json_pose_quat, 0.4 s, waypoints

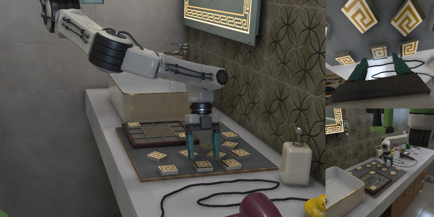R 749 -265 857, 2 -32 -95, 100 9 0, 70. Base. Camera 421 -1474 1349, 16 95 -27, 99 -15 3
{"arm": {"position": [0.749, -0.265, 0.857], "rotation": [0.118, 0.667, 0.727, -0.111], "gripper": 0.070}, "base": [0.000, 0.000, 0.000]}

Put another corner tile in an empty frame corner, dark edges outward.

{"arm": {"position": [0.748, -0.271, 0.845], "rotation": [0.119, 0.668, 0.726, -0.110]}}
